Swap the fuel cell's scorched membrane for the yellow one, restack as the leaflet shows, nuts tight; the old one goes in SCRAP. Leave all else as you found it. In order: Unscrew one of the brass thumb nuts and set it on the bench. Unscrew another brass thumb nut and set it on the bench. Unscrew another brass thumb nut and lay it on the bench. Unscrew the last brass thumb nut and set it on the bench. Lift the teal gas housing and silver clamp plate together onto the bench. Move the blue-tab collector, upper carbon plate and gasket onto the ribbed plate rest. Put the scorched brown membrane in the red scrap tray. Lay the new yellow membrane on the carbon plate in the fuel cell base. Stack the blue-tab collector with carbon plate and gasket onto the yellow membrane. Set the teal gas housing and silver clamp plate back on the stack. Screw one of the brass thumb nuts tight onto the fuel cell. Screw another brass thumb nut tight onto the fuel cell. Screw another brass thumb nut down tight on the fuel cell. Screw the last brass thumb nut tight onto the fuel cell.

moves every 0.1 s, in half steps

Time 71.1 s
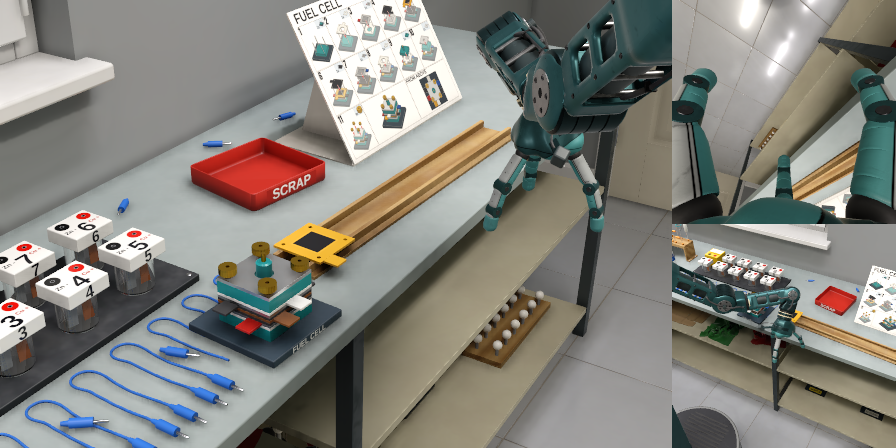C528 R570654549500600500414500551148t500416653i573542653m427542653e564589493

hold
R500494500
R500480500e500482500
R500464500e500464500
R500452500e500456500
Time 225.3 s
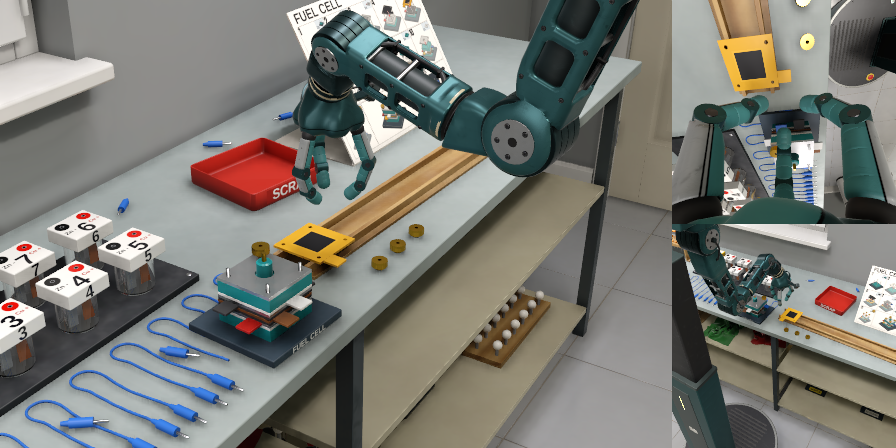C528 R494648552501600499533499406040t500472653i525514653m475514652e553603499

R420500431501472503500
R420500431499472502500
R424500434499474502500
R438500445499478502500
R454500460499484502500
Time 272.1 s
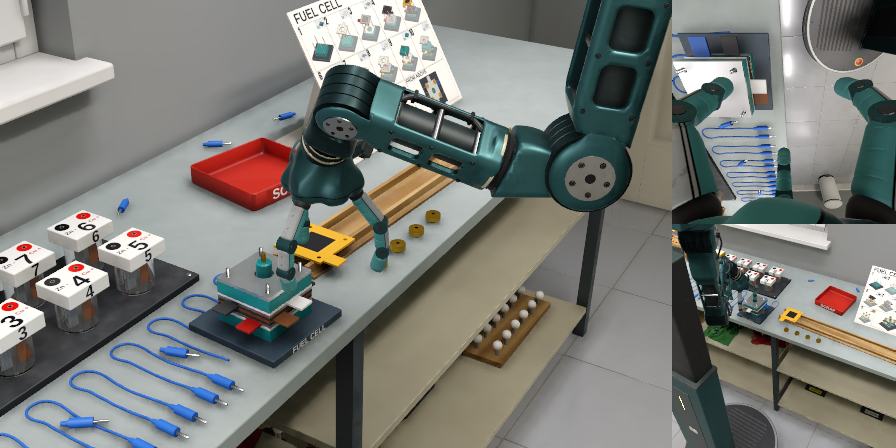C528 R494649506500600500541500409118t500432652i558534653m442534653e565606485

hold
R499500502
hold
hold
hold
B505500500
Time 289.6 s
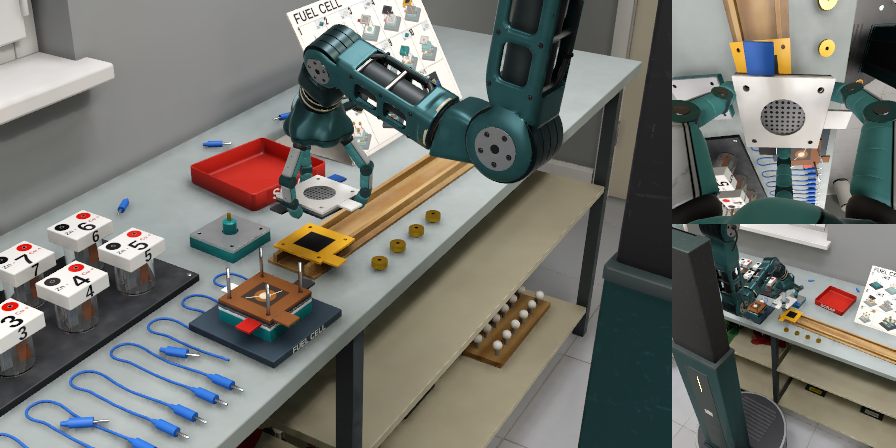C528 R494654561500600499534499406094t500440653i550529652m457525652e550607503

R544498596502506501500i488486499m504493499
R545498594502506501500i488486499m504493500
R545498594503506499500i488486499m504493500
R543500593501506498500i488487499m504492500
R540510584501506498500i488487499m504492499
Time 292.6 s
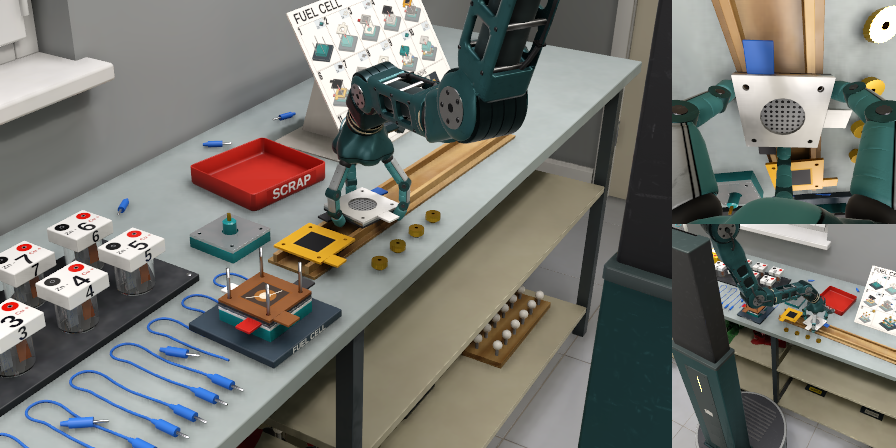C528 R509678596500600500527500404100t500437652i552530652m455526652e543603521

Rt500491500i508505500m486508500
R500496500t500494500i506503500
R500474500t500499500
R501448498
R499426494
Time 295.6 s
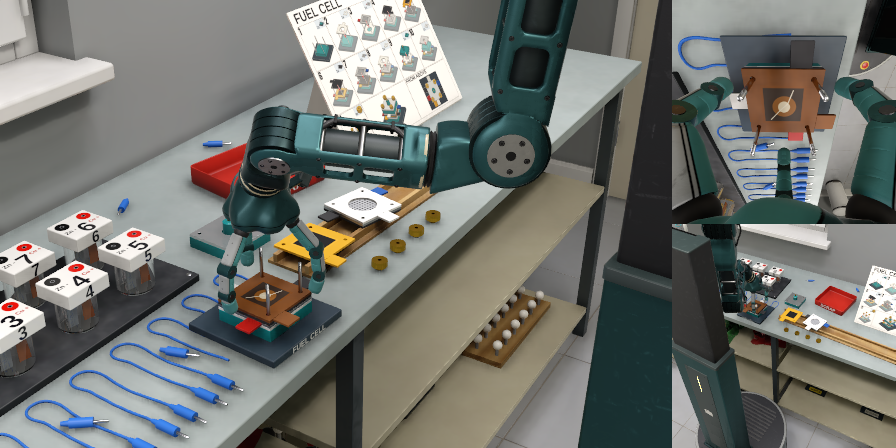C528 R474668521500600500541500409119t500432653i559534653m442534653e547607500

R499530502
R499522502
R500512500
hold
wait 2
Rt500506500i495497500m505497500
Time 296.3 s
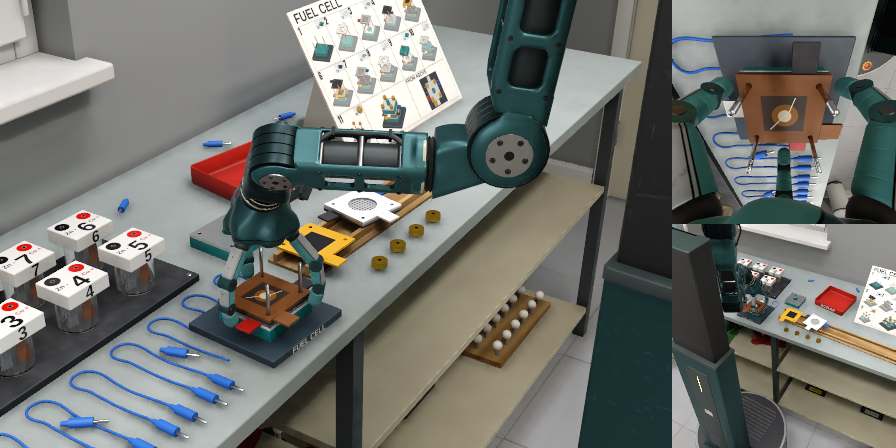C528 R474671521500600500541500409119t500432653i559534653m442534653e547607500

Rt500512500i490494500m510494500
Rt500512500i490494500m510494500
Ri490494500m510494500
Rt500496500i497498500m502499500
Rt500501500i491495500m505497500
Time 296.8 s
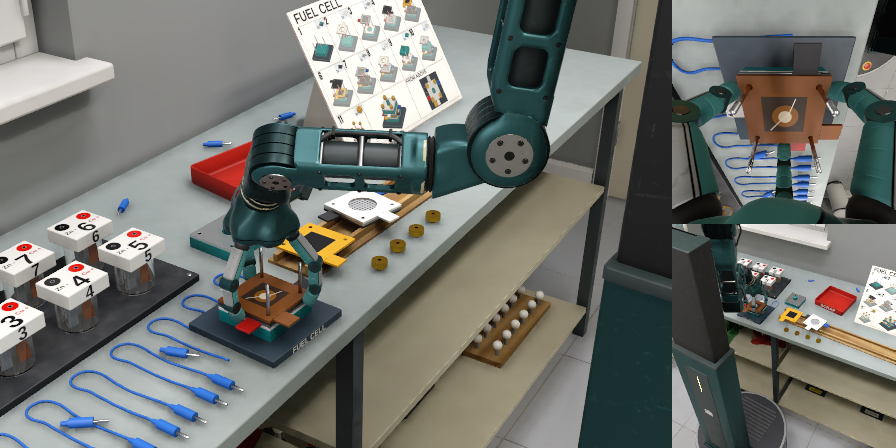C528 R474671521500600500541500409099t500440653i551530652m454527652e547607500

Rt500507500i486492499m509495499
Rt500510500m510494499
Rt500516499i482490498m513492498
Rt500515499
Ri482489498
Rt500513500m511493499
Ri482489499m511493499
Ri482488499m511493499
Ri483488498m510493498
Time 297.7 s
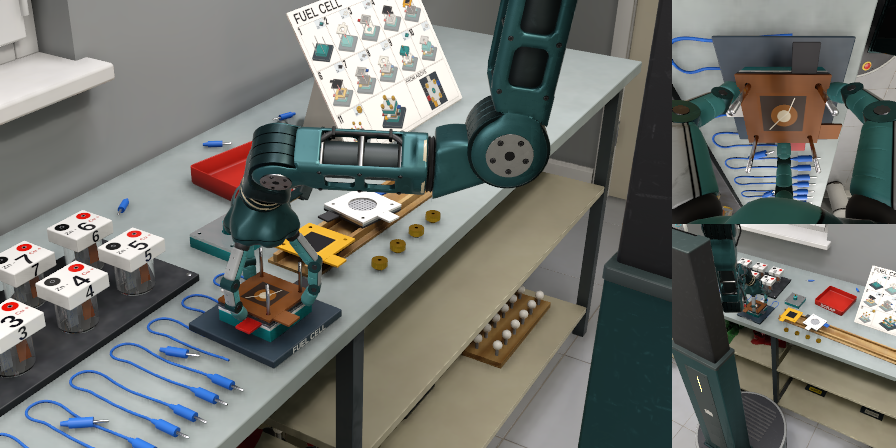C528 R474671521500600500541500409094t500441652i550529652m457525652e547607500

R500494500i483488498m510492498
R500484500i483488498m510492498
R500476500i483488498m510492498
R500470500i483488498m510492498
R502466501i483487498m509492498
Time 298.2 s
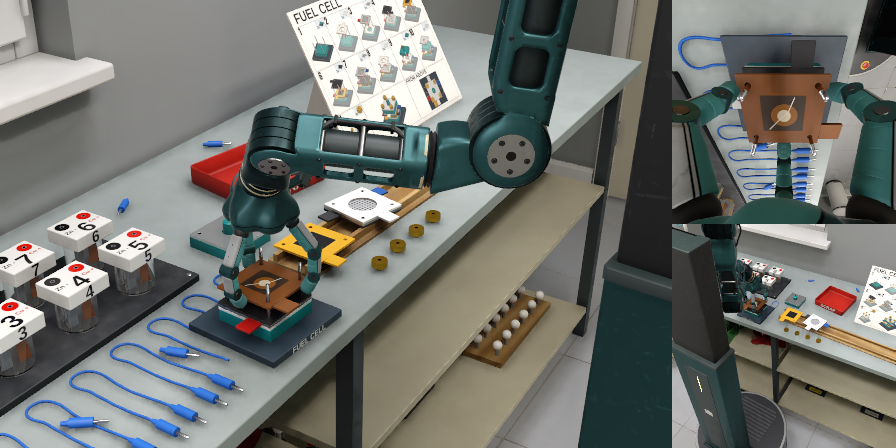C528 R474666521500600500541500409094t500440653i549529652m458524652e547607500

R502466501i483487498m509492498
R500466500i484487498m509492498
R500468500i484487498m509491498
R500468500i484487498m509491499
R500472500i484486498m509491499
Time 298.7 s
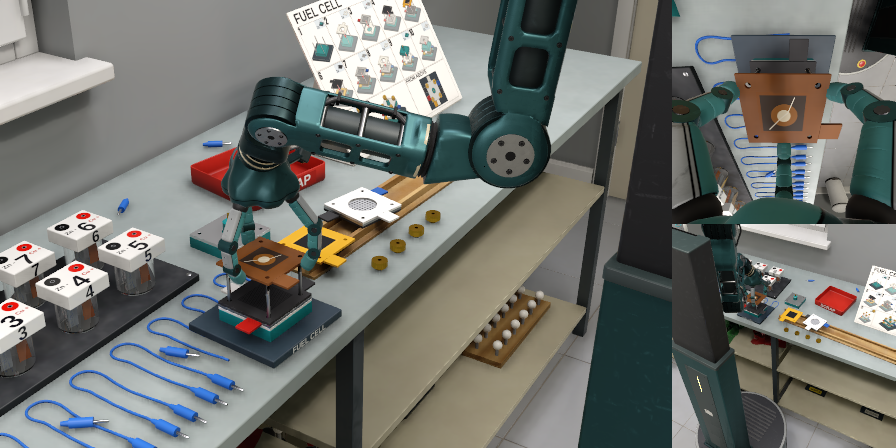C528 R474657521500600500541500409094t500440653i549529652m458524652e547607500

R500482500i484486498m509491499
Ri484486498m509491498
Ri484486498m509491498
Ri485486498m508491498
R499496502i485486498m508491499
R500470500i485486498m508491499
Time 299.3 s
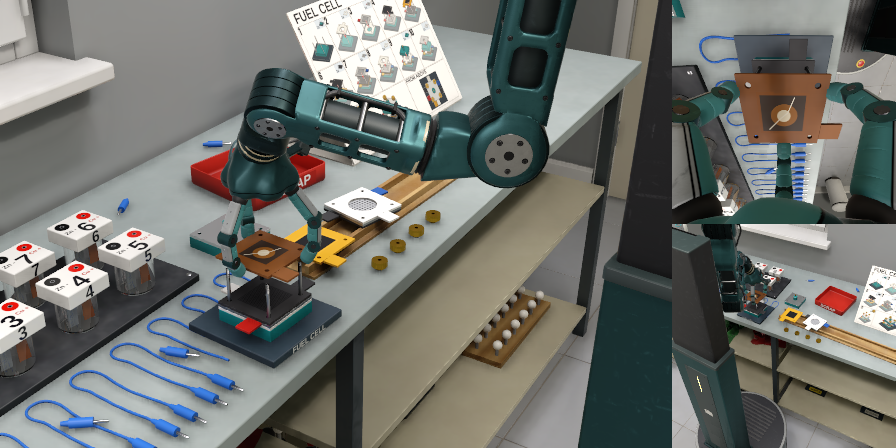C528 R474654521500600500541500409094t500440653i549529652m458524652e547607500

R501444503i485486498m508491499
R498430518i485485498m508491499
R496428537i485485498m508491499
R493442564498502499500i485485498m508491499
R492460589500504500500i486485498m508491499
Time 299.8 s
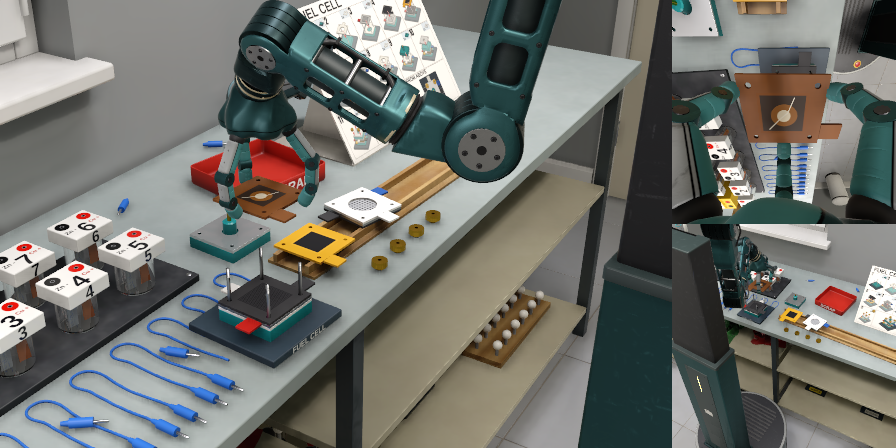C528 R473637532500600500540500408094t500440653i549529652m457525652e541606502

R490470602500504500500i486485498m507491499
R491472605i486485498m507491499
R492472603501502498500i486485498m507490499
R490470602503504499500i486485498m507490499
R490472602502504501500i486485498m507490499
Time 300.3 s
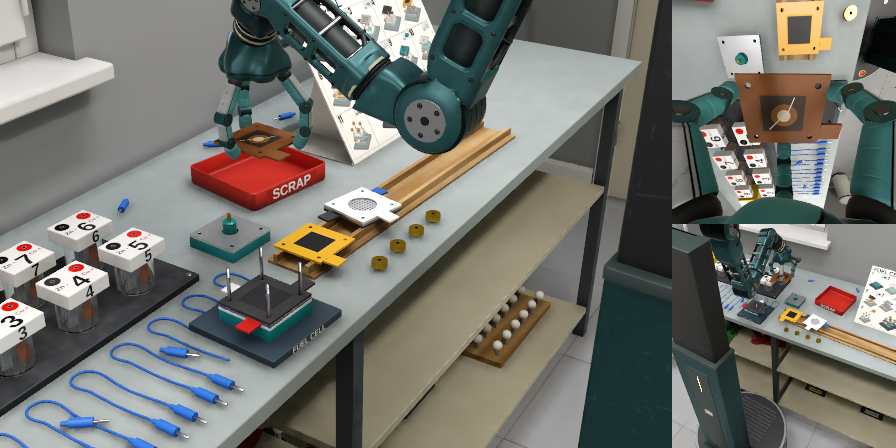C528 R471630558500600500537499407094t500440653i549529652m457525652e529602513

R490472602i486485498m507490499
R492470603500504500500i486485498m507490499
R491470605i486485498m506490499
R490472602502504501500i487485498m506490499
R490470602i487485498m506490499
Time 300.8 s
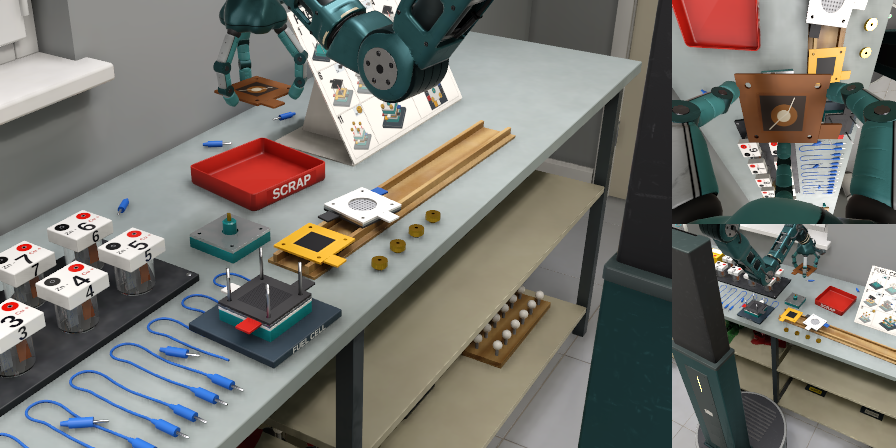C528 R469622586500600499534499406094t500440653i549529652m457525652e519593531

R490470602502502501500i487485498m506490499
R490470602502504501500i487485498m506490499
R490472602i487485499m506490499
R490472602503502499500i487485499m506490499
R490470602503504499500i487485499m506490499
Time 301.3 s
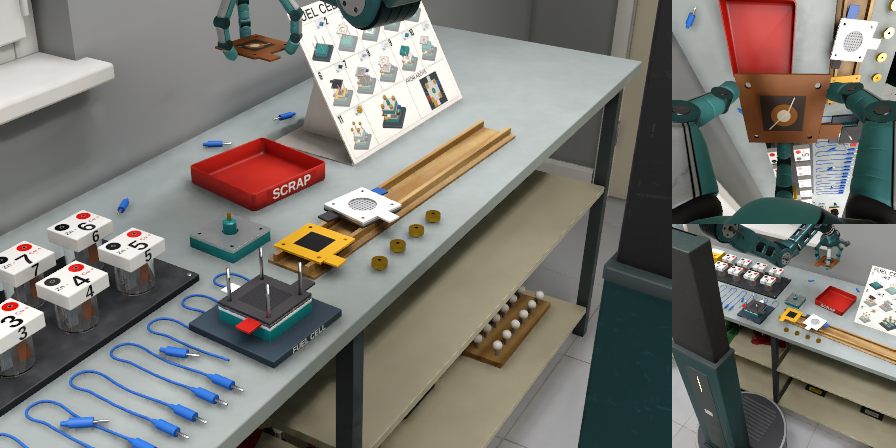C528 R466614618501600499532499405094t500440653i550529652m457525652e512576550

R490472600502504501500i487485499m505490499
R491476582i487485499m505489499
R495482561502502501500i487485499m505489499
R497490531i487485499m505489499
Ri487485499m505489499
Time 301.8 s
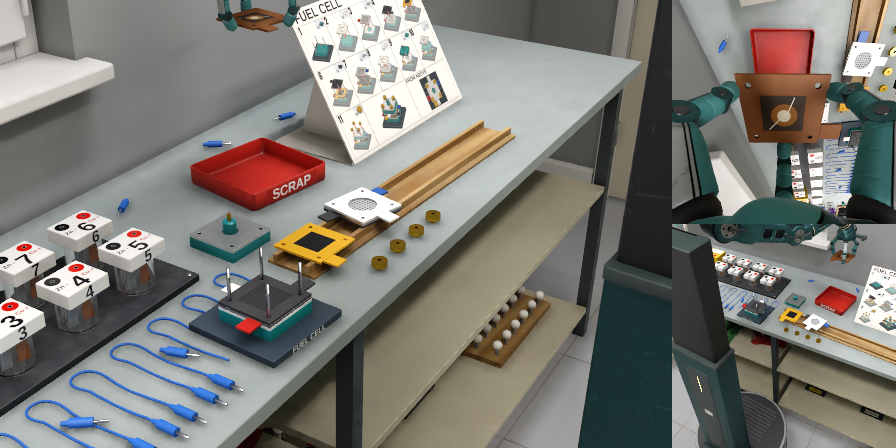C528 R465609635500600499530499405094t500440653i550529652m457525652e508554564

Ri487485499m505489499
Rt500514499i487485498m505489499
Ri487485498m505489499
Ri487485499m505489499
R500502500i486485499m505489499
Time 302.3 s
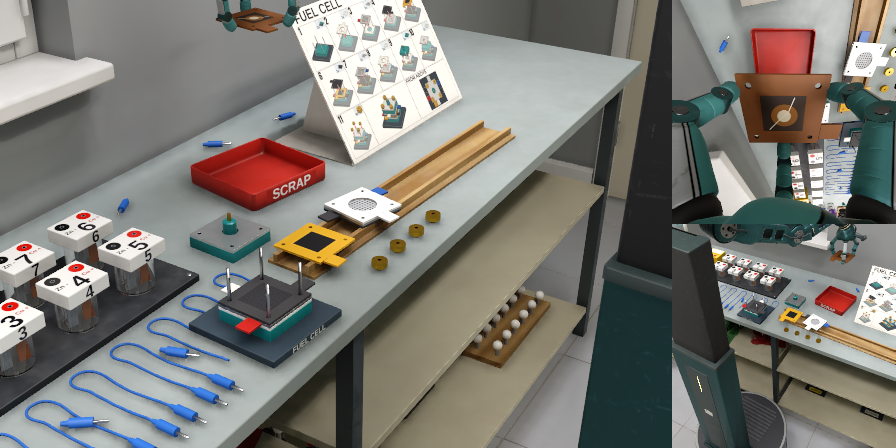C528 R465609634500600500530500405094t500441652i550529652m457525652e508555564

R500508500i486485499m505489499e500508500
R500518500i486485499m505489499e500520500
R500528500i486485499m505489499e500530500
R500536500i486485499m505489499e500536500
R500544500i486485499m505489499e500540500
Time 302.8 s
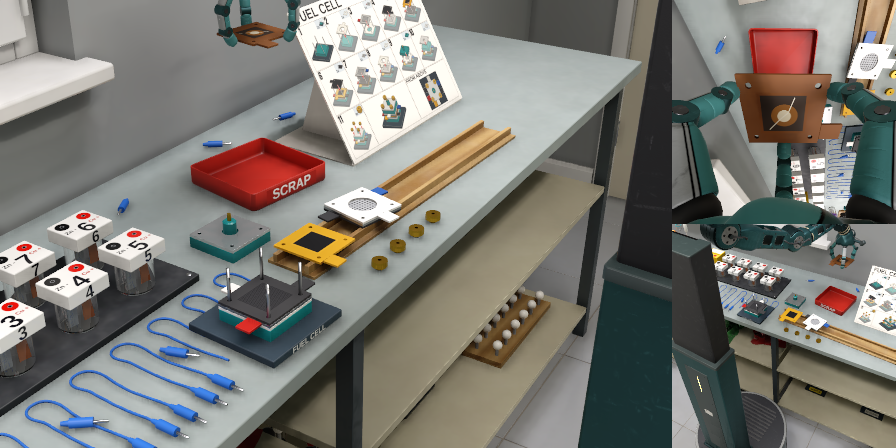C528 R465615634500600500530500405094t500441652i550529652m457525652e508561564

R500552500i486485499m505489499e500542500
R500548500i486485499m505489499e500542500
R500540500i486485499m505489499e500542500
R500540500i486485499m505489499e500542500
R500540500i486485499m505489499e500540500
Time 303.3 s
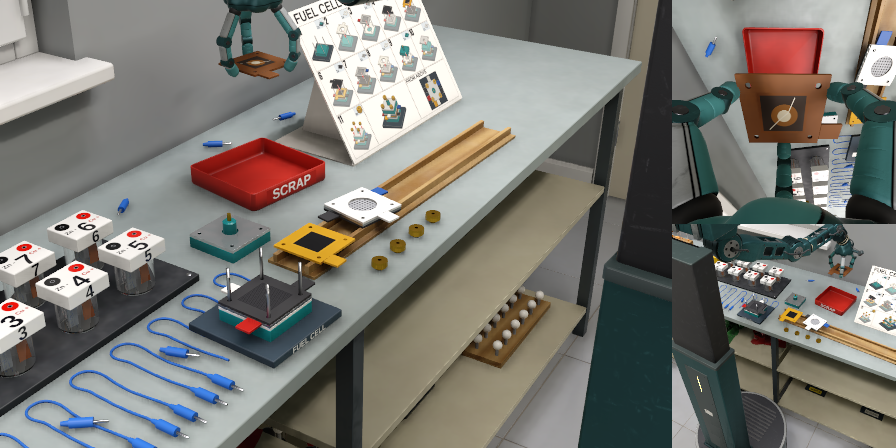C528 R465628634500600500530500405094t500441652i550529652m457525652e508572564

R500540500i486485499m505489499e500540500
R500540500i486485499m505489499e500540500
R500540500i486485499m505489499e500540500
R500538500i486485499m505489499e500540500
R498540499i486485499m505489499e500542500
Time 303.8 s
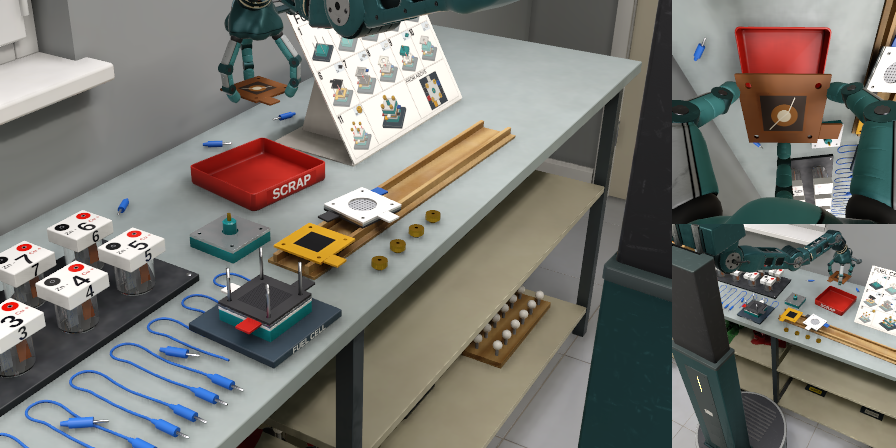C528 R465641634500600500530500405094t500441652i550529652m457525652e508584564

R498542499i486485499m505489499e500542500
R500542500i486485499m505489499e500542500
R500542500i486485499m505489499e500542500
R500540500i486485499m505489499e500542500
R500540500i486485499m505489499e500542500
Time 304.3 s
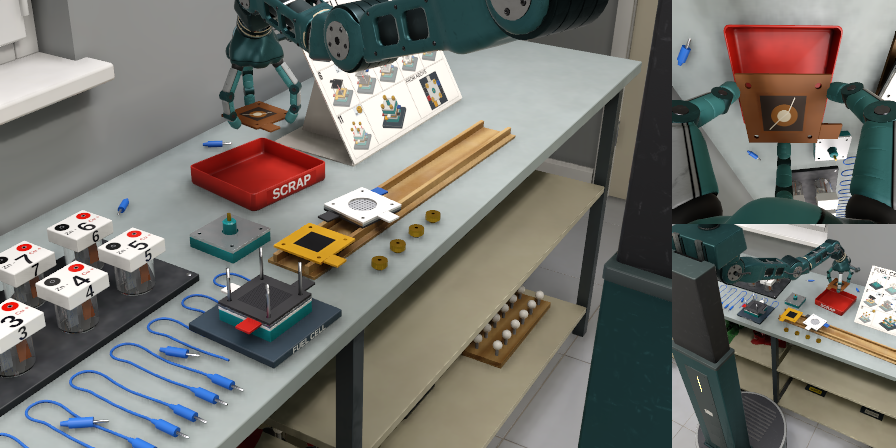C528 R465652634500600500530500405094t500441652i550529652m457525652e508595564

R500540500i486485498m505489499e500542500
R500540500i486485498m505489499e500542500
R500542500i486485499m505489499e500544500
R500542500i486485499m505489499e500544500
R500540500i486485499m505489499e500544500
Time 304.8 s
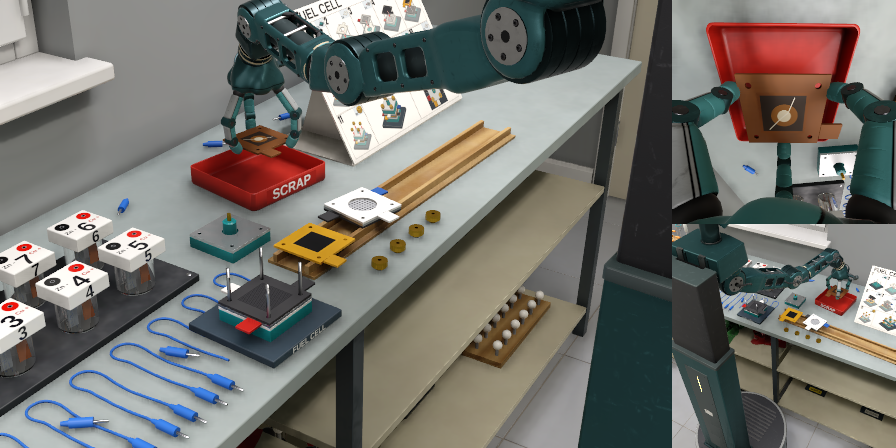C528 R464664634500600500530500405094t500441652i550529652m457525652e508607564

R500536500i486485499m505489499e500544500
R500528500i486485498m505489499e500538500
R500516500i486485498m505489499e501522498
R500506500i486485498m505489499
Ri486485499m505489499
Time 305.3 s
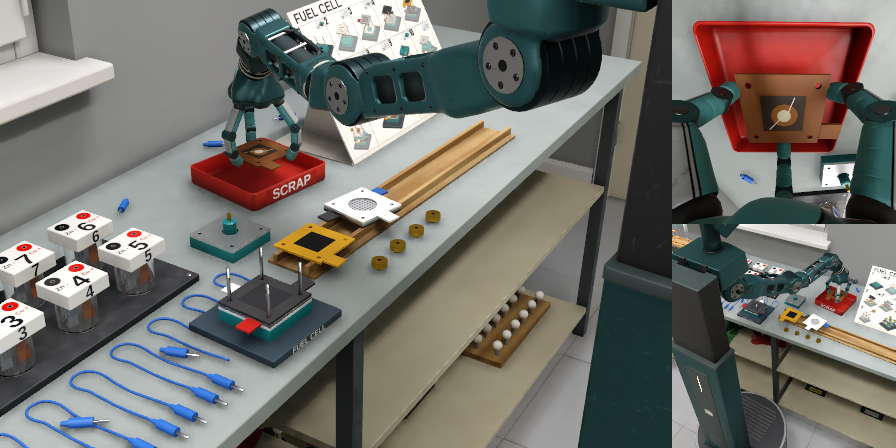C528 R464669635500600500530500405094t500441652i550529652m457525652e508615564

R501502498i486485499m505489499
Ri486485499m505489499
Ri486485498m505489499
R500502500i486485498m505489499
R499512502500502500500i486485498m505489499
R495524504500504500500i486485499m505489499
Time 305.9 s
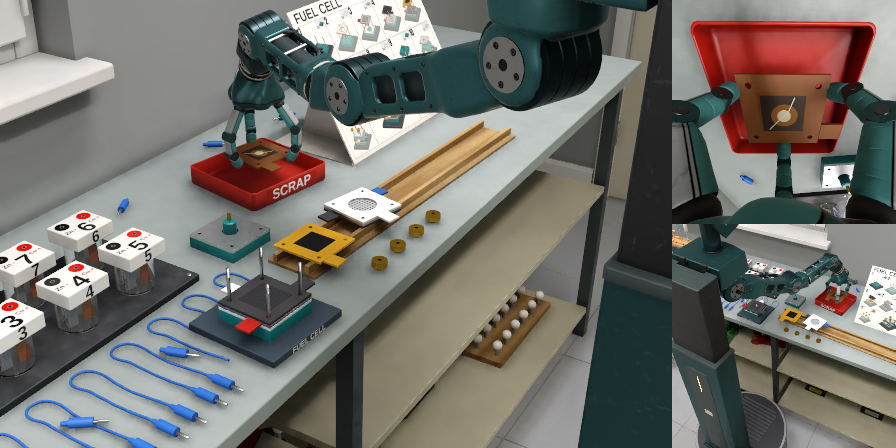C528 R464670634500600500530500404094t500441652i550529652m457525652e508614564

R493534503i486485499m505489499
R496538502i486485499m505489499
R500534500i486485498m505489499
R500522500i486485498m505489499
R500510500i486485498m505489499
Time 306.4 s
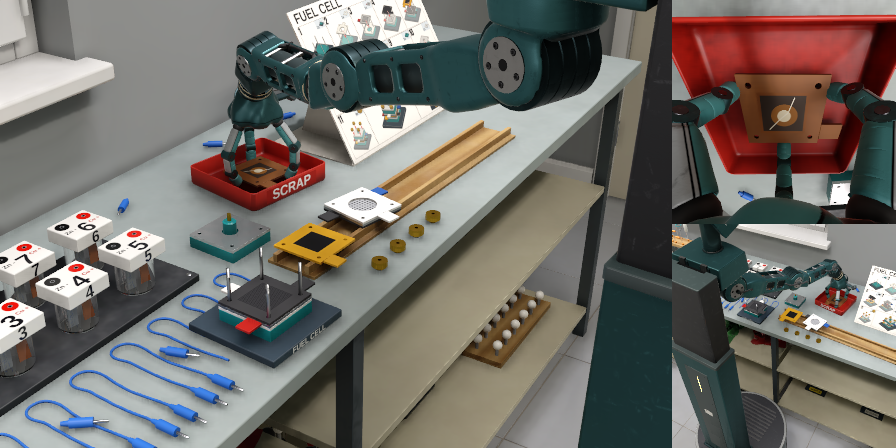C528 R464679635500600500528500404094t500441652i550529652m457525652e506610565

R500504500i486485499m505489499
Ri486485499m505489499
Ri486485499m504489499
Rt500511500i487489499m505493499
Rt500505500i495495500m502496500
R500500500t500499500i501500500m499500500
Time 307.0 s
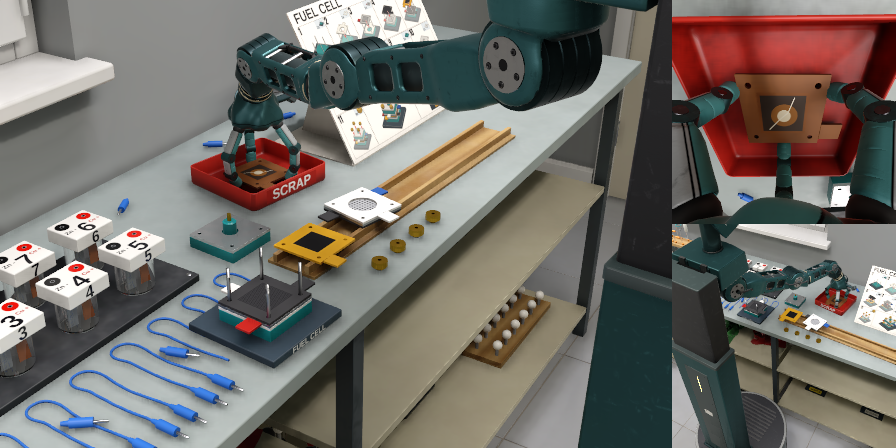C528 R464680635500600500528500404095t500440652i550529652m457525652e506610565

Rt500499500
Rt500499500i501501500m498501500
Rt500498500i502501500m498501500
Rt500496500i504502500m496503500
Rt500495500i505503500m490506500
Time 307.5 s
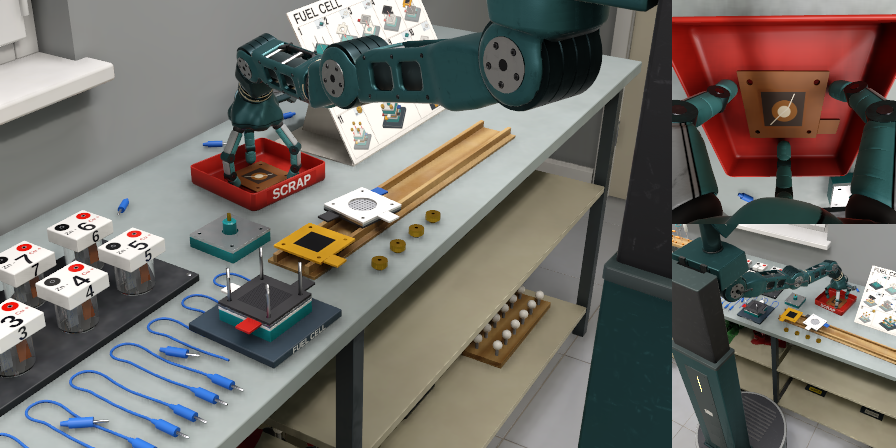C528 R464679635500600500528500404104t500436652i554531652m453527652e506609565

R500498500t500498500i502501500
R500480500t500502500
R500460500
R501450498
R501452498
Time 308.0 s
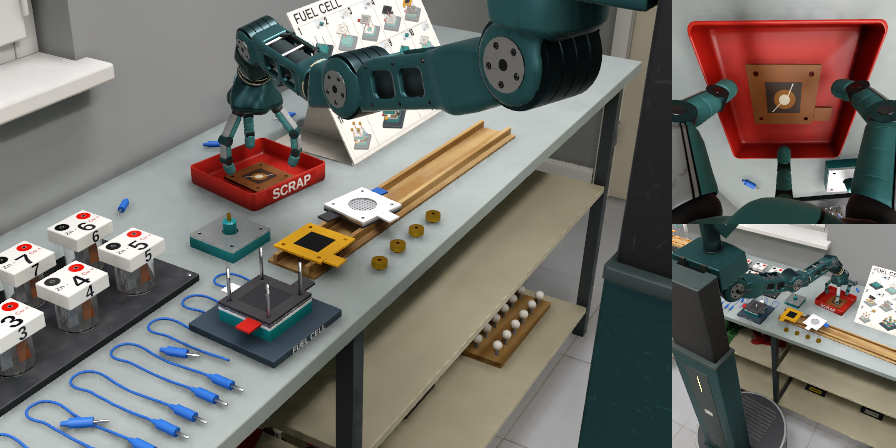C528 R464671635500600500528500404110t500437652i555532652m446531652e507613564

R500470500
R500488500
R500498500
hold
Rt500499500m499501500
Rt500496500i503502500m496502500
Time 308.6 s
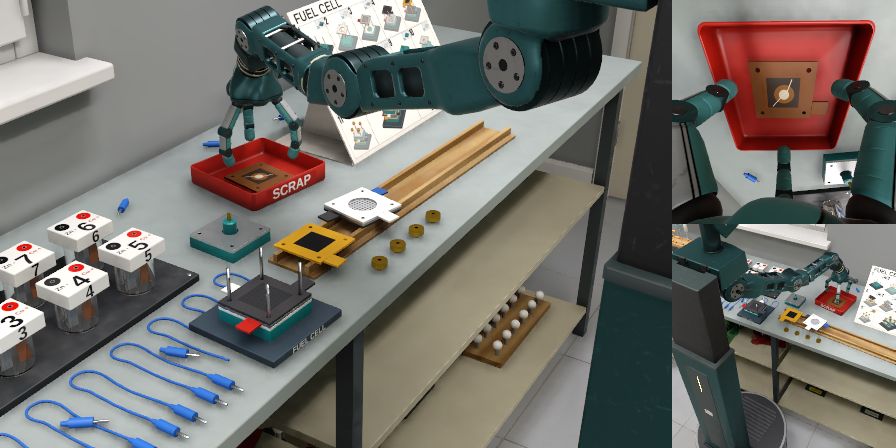C528 R464668635500600500528500404110t500437652i555532652m445531652e507612564

hold
hold
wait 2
R500498500
R500492500e500494500
R500484500e500484500
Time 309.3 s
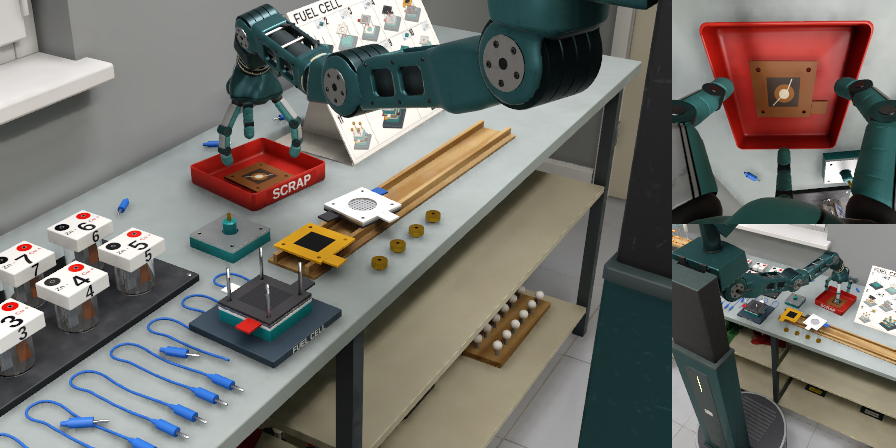C528 R464667635500600500528500404118t500433652i558534652m442533652e507612564

R500474500e500474500
R500466500e500466500
R500458500e500464500
R500454500e500464500
R501460498e500466500
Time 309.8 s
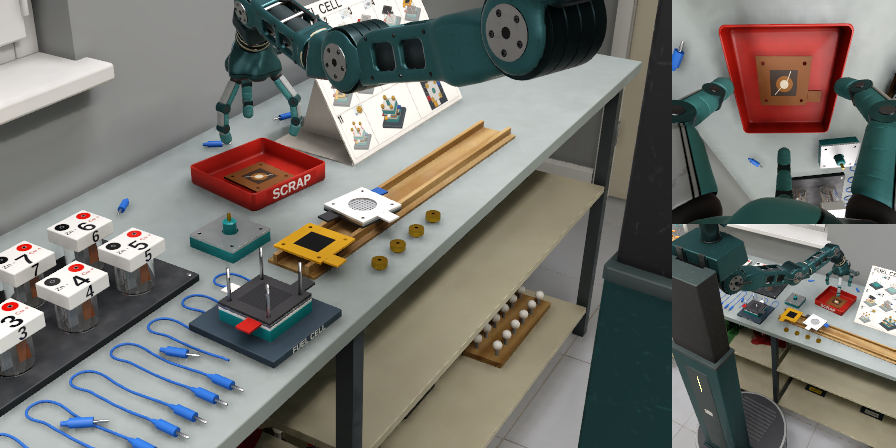C528 R464656635500600500528500404118t500433652i558534652m442533652e507603565

R500464500e501464498
R500466500e500464500
R500464500e500464500
R500464500e500464500
R500464500e500464500
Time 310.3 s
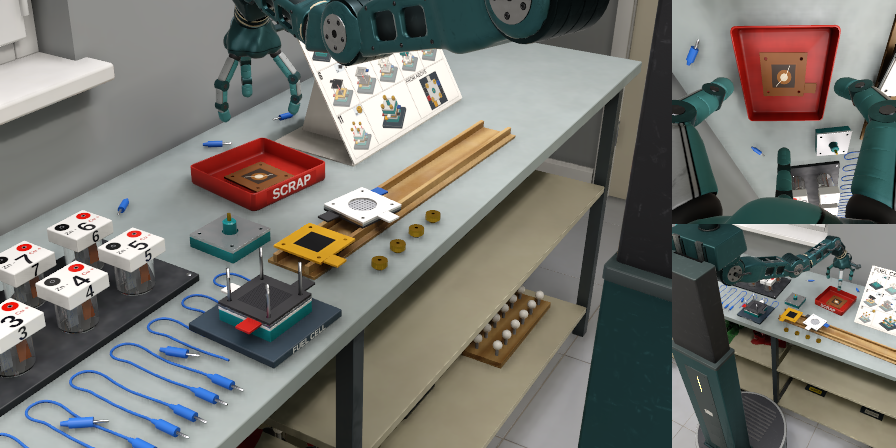C528 R464646635500600500528500404118t500433652i558534652m442533652e507593565

R500464500e500464500
R500464500e501464498
R500464500e501464498
R500462500e500464500
R500466500e500466500
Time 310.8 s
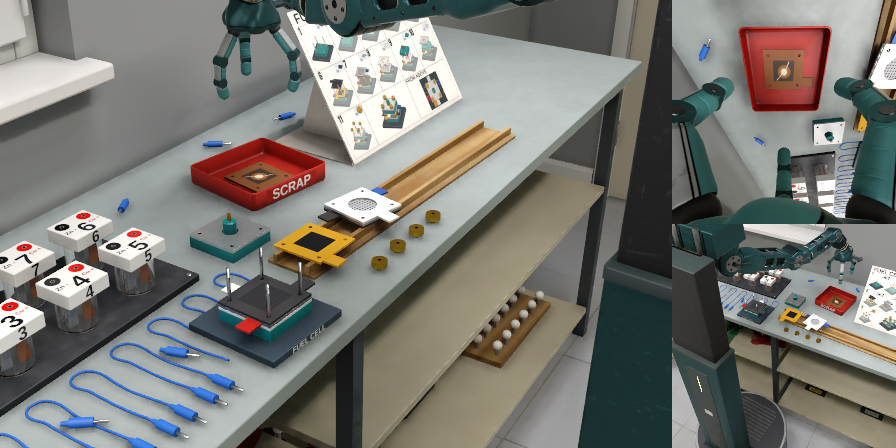C528 R464636635500600500528500404118t500433652i558534652m442533652e507583565

R500466500e501466498
R500466500e501464498
R500464500e501464498
R501466498e500466500
R500462500e500464500
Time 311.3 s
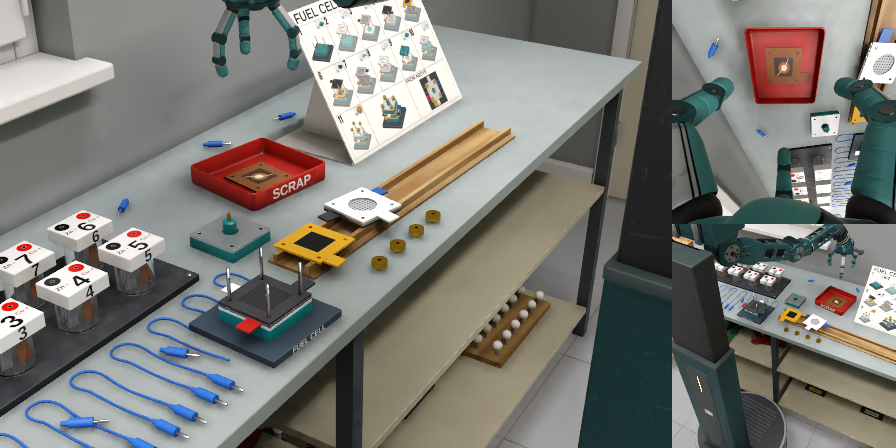C528 R464627635500600500528500404118t500433652i558534652m442533652e507573564

R500466500e500466500
R500466500e500466500
R500468500e501466498
R500464500e500464500
R500464500e500464500
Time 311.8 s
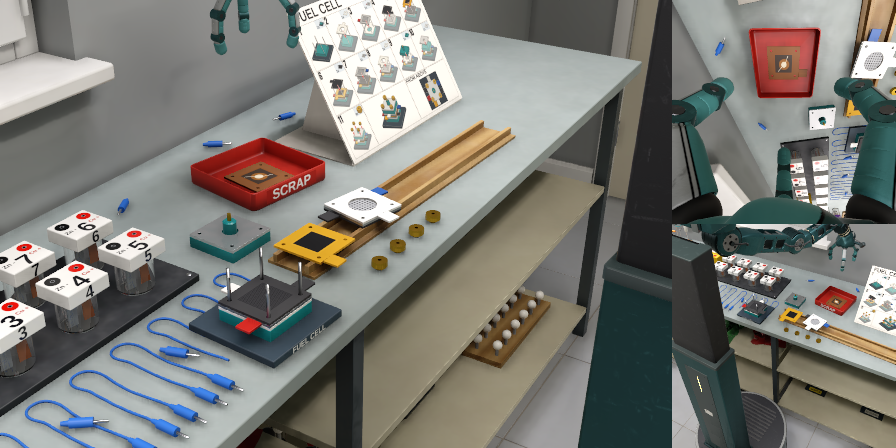C528 R464617635500600500528500404118t500433652i558534652m442533652e507564565

R500466500e500466500
R500468500e501468498
R500468500e501468498
R500472500e501468498
R500480500e501468498
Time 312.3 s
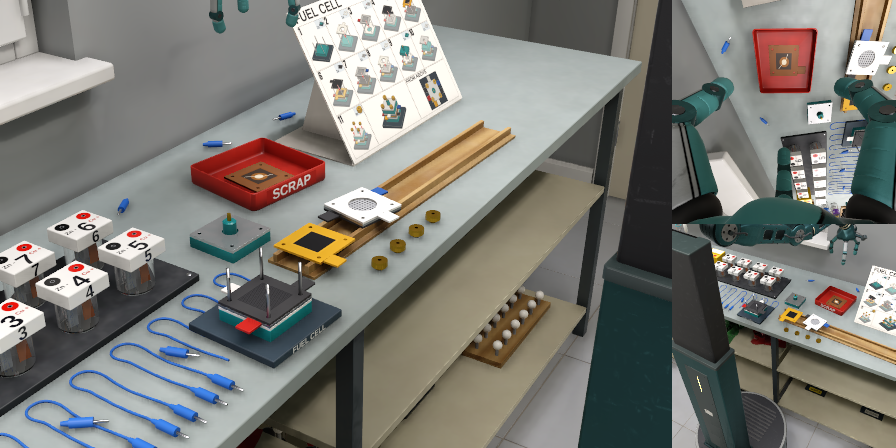C528 R464608635500600500528500404118t500433652i558534652m442533652e507555565

Re501480498
hold
hold
hold
hold
R508516479
